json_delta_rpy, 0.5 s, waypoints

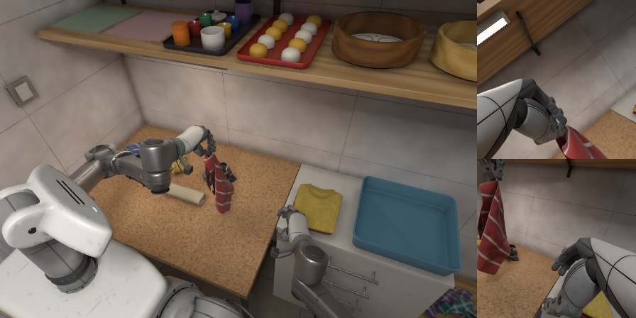R 510 -239 968, 31 48 -82, 90 13 41, 50, tips 13 18 134, 25 84 135, 7 84 135, -11 43 71. L 577 37 1163, 49 -7 -87, -86 14 -49, 0, tips 17 -40 135, 26 -54 135, 7 -54 136, -11 -46 60. Base. Camera -28 -374 1806, 64 33 -69, 41 -91 -5

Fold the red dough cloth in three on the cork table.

{"right": {"position": {"x": 1.0, "y": 7.8, "z": 2.5}, "rotation": {"roll": 13.2, "pitch": 7.6, "yaw": -8.6}, "thumb": {"thumb_x": 0.4, "thumb_y": 0.4, "thumb_z": 0.0}, "index": {"index_x": 0.0, "index_y": 0.1, "index_z": 0.0}, "middle": {"middle_x": 0.0, "middle_y": -0.5, "middle_z": -0.7}, "ring": {"ring_x": 0.7, "ring_y": 0.0, "ring_z": -0.2}}, "left": {"position": {"x": 4.7, "y": -7.9, "z": 32.9}, "rotation": {"roll": -0.5, "pitch": -4.5, "yaw": 3.9}, "thumb": {"thumb_x": 2.9, "thumb_y": -21.8, "thumb_z": -7.7}, "index": {"index_x": -2.4, "index_y": 6.4, "index_z": -2.4}, "middle": {"middle_x": -1.7, "middle_y": 11.7, "middle_z": -5.9}, "ring": {"ring_x": 0.0, "ring_y": 0.8, "ring_z": 0.6}}}
